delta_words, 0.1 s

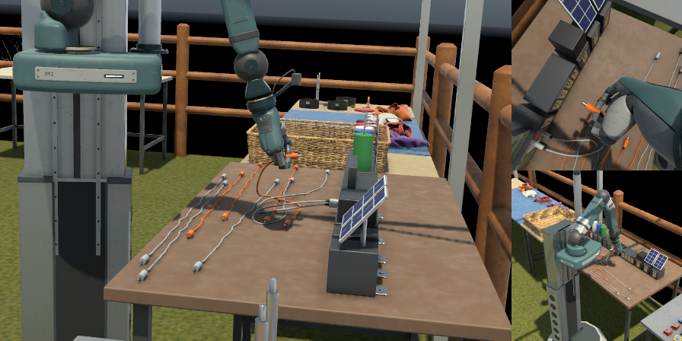R 92 326 1668, 46 69 56, -10 67 -74, 0, tips 17 36 105, 19 56 107, 7 44 63. Base. Camera 498, 1 21 98, 100 -4 0

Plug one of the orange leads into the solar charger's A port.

R away 1 open 1t505521488i505480485m500501500 B536500500
